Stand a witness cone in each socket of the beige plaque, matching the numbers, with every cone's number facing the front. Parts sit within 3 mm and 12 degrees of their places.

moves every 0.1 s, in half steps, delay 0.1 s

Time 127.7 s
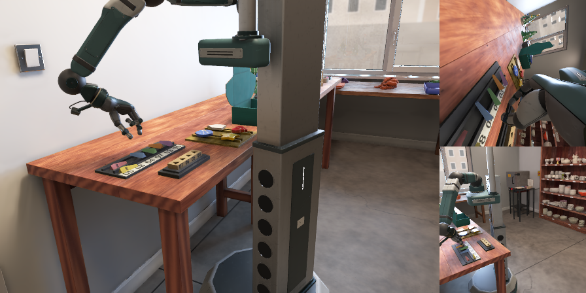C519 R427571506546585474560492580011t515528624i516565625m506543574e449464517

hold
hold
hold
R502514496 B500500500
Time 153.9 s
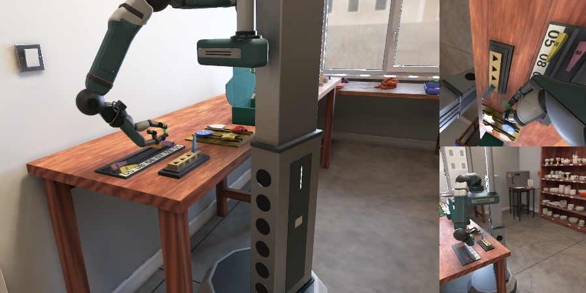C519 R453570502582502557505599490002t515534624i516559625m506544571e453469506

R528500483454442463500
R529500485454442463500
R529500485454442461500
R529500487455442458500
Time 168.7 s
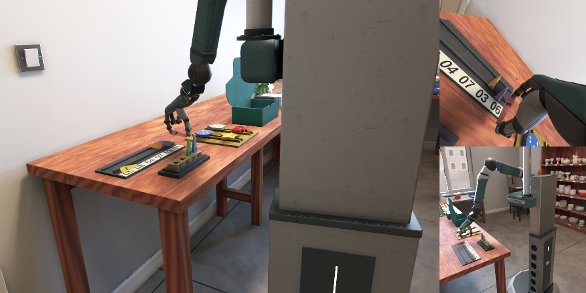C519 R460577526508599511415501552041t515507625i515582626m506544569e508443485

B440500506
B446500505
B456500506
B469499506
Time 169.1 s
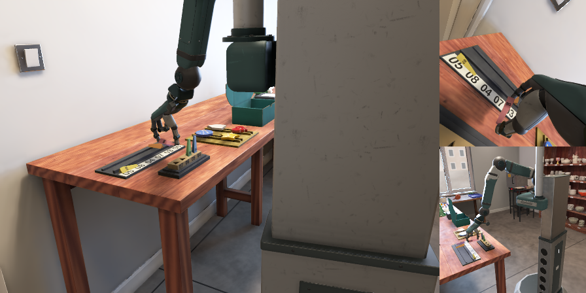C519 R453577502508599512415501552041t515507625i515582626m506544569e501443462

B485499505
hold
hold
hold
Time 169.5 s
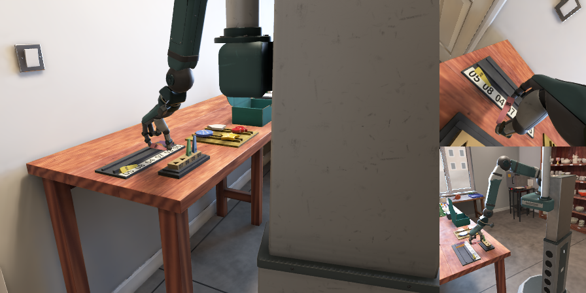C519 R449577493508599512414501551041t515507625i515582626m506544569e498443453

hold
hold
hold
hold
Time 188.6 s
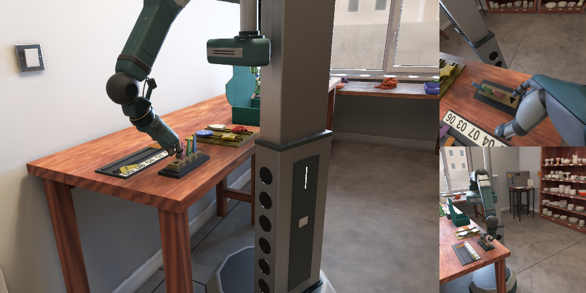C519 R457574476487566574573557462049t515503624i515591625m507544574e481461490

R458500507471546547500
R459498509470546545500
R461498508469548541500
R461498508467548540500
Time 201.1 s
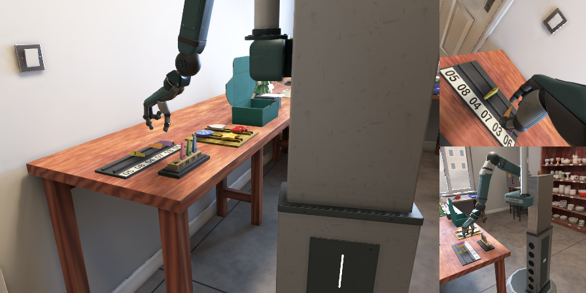C519 R450567508498599514406494534020t515522624i515570626m507544574e506434480

R607502501531476490500t500502500i500494499m500500499
R605502496529478489500t500503500i500497500m499500500
R597502494528480491500t500504499i500496499
R573502494523484493500t500503500i500501500
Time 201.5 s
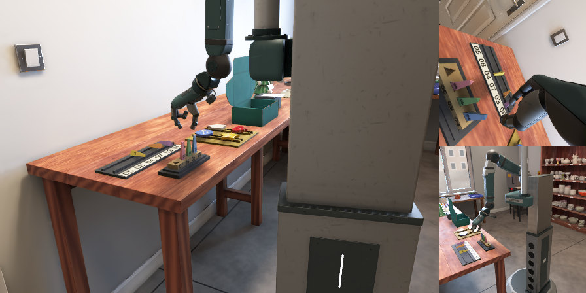C519 R472567508500594535401494516015t515524624i516565625m506544574e510431483

R551502495516490494500t500503499i500497499
R525502498t501507499i501493499m500500497
Rt500501500i499500500m501500500
R502500501t500504499i500497499m500500499
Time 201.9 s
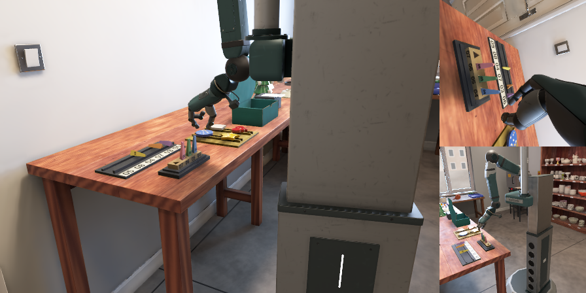C519 R483567508500589546400496507009t515529624i516562624m506544573e511431485

Rt499497501i499505501m500500502
hold
B504500505
B512500514
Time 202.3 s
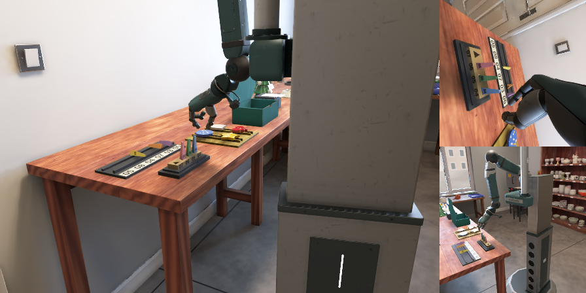C519 R483567508500589546400496507009t515529624i515564625m506544574e511431485

B521500525
B529501534
R499500502500498500500 B537501543
R498500499 B544502551
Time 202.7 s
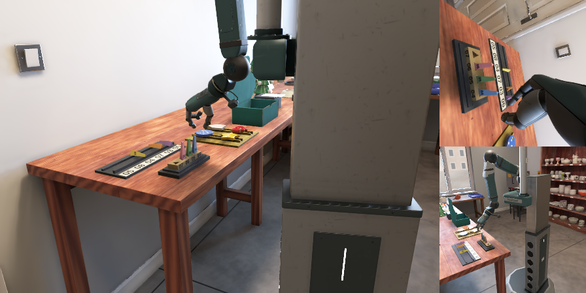C519 R480567509497589546400496501011t515528624i515565625m506544574e509431489

B551502559
B556503567
B561504573
B565505580
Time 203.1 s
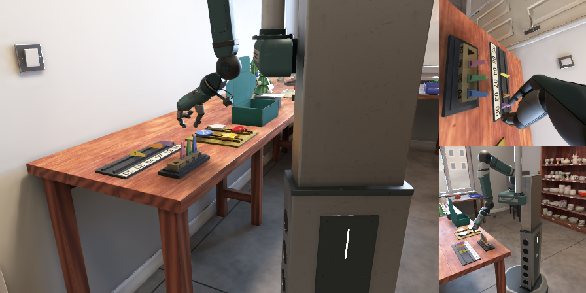C519 R471567513489589545401496484011t515528624i515565625m506544574e503431498

R498500499 B568505582
B569505583
B569505583
B569505583
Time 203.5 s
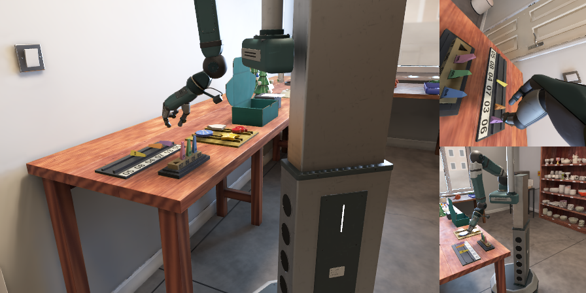C519 R458567516479589541408496461011t515528624i515565625m506544574e493431509

B567505581
B565505578
B561505574
B556504567
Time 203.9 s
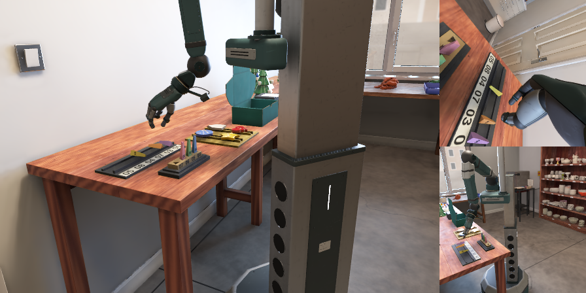C519 R444567515470589535420496440011t515528624i515565625m506544574e480431516

B549503558
R502500499 B543503550
B536502543
B528502533
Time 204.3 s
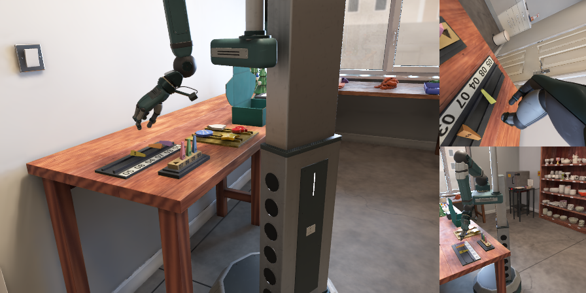C519 R434567512464589529432496427011t515528624i515565625m506544574e469431520

R500500500500500500500 B520501522
B511501512
R502498502
hold
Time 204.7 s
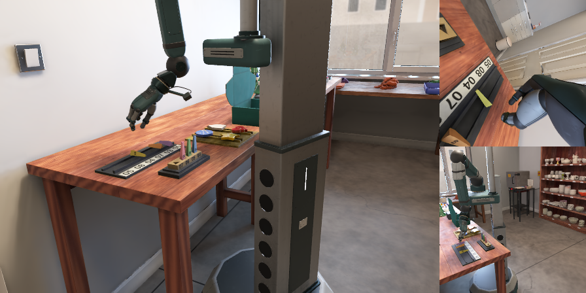C519 R430567512462589527437497422011t515528624i515565625m506544574e464431522

hold
hold
hold
hold
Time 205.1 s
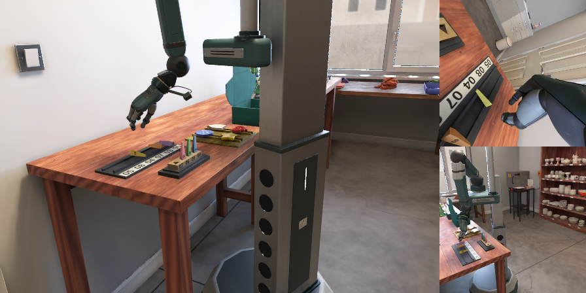C519 R430567512462589527437497422011t515528624i515565625m506544574e464431522

R500500500
hold
hold
R501510494500498500500 B500500500
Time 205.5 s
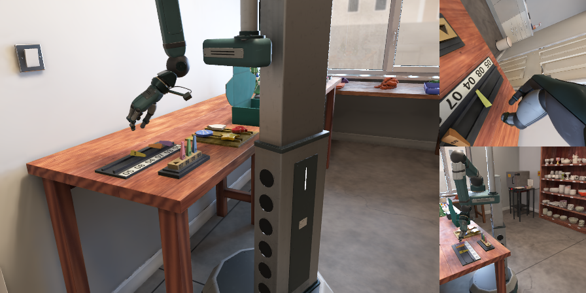C519 R430567511462589527437497422011t515528624i515565625m506544574e464431522

R499524484500496500500
R499542474500492500500
R499554470502490502500
R500560476
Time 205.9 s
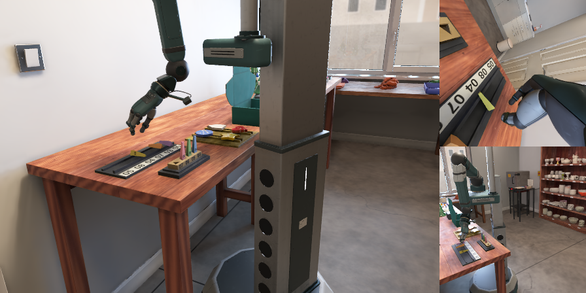C519 R430572508461589526440497420011t515528624i515565625m506544574e463436519

R501558484500496500500
R503550491
R502540498
R502530500
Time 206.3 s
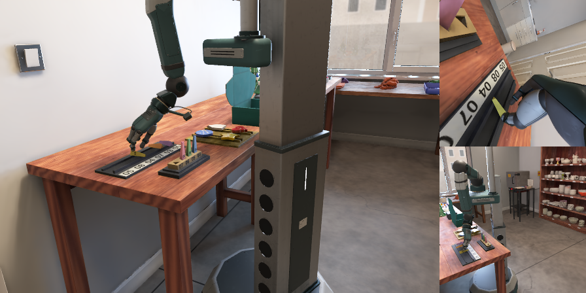C519 R430584505460588525443497418011t515528624i515565625m506544574e459448515

R500522500
R500514500
R500506500
hold
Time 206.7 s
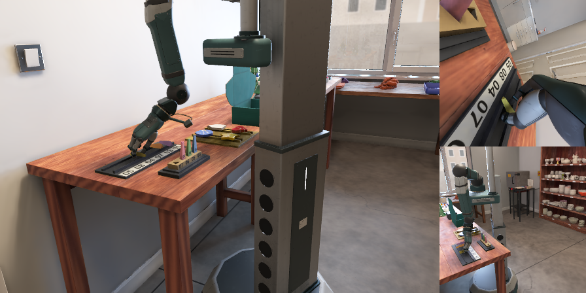C519 R430589505460588525443497418011t515528624i515565625m506544574e458453514

hold
Rt500506500i500496500
R500500500
Ri500495500
Rt500505500i500495500
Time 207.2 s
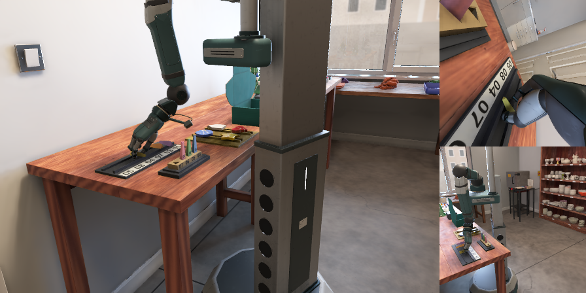C519 R430589505460588525443497418006t515532624i515562625m506544574e458454514

Rt500504500i500495500
Rt501502499i501498499
Ri501498499m500500498
Rm500500497
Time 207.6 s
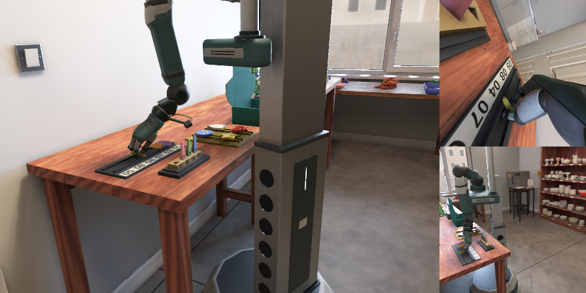C519 R430589505460588525443497418003t515534625i516560626m506544574e458453514

Ri500498499
Rm500500498
hold
hold
R500498500
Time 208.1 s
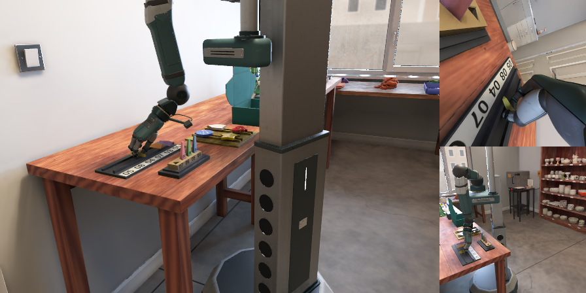C519 R430589505460588525443497418003t515533624i516560625m506544571e458454514

R500494500
R502486500
R502476500502498498500
R501466496507494495500
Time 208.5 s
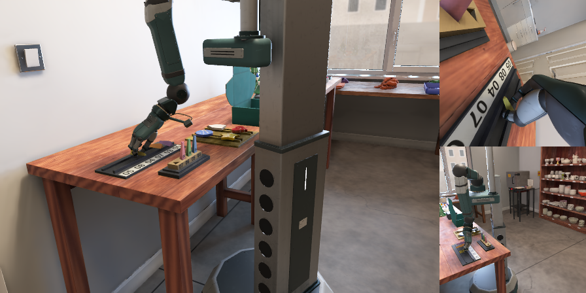C519 R430588505460588525443497418003t515533624i516560625m506544571e458452514

R505460493514488487500
R510456488523482480500
R513456483531474470500
R517462479536466465500
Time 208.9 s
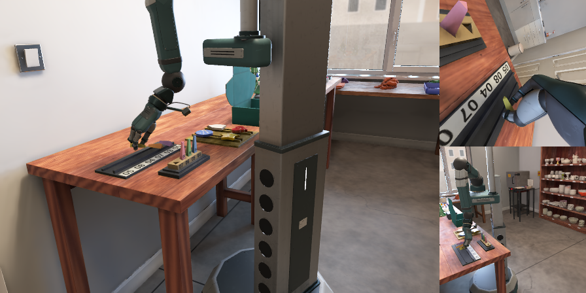C519 R431580504465589531449510414003t515533624i516560625m506544571e462441515

R520470476538460461500
R523478472537456459500
R525484467537456457500
R528492465535454457500
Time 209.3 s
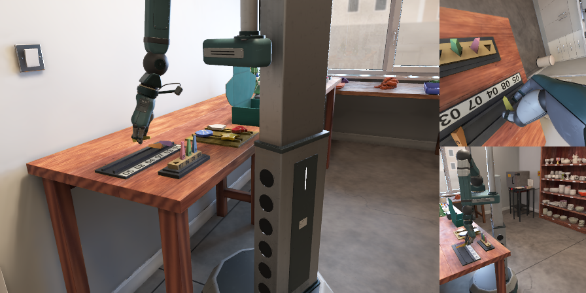C519 R436574500478586546481542412003t515533624i516560625m506544571e469430512

R532498462533452456500
R532500462531452456500
R532502464529452456500
R535502467527452455500
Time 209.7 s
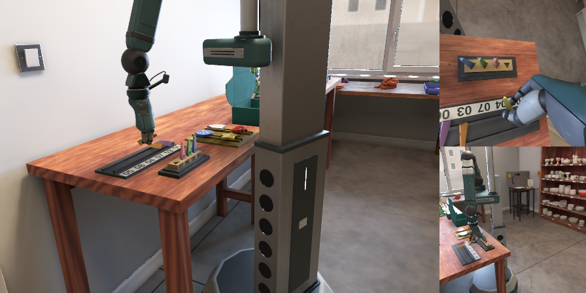C519 R442572493485579559525561425003t515533624i516560625m506544571e471434505

R535502469526454453500
R536502471526454451500
R536502471525456449500
R536504473524458449500
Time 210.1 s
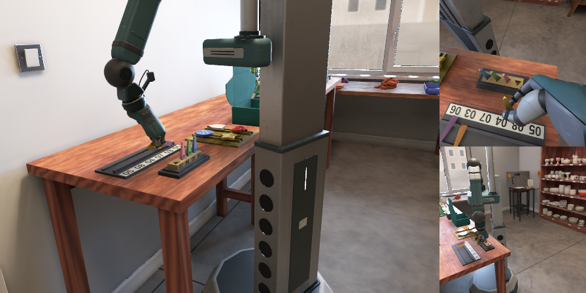C519 R449572486488571569567557453003t515533624i516560625m506544571e472447495

R538506475522462451500
R541510477519466456500
R541512477517468458500
R535514480514474465500
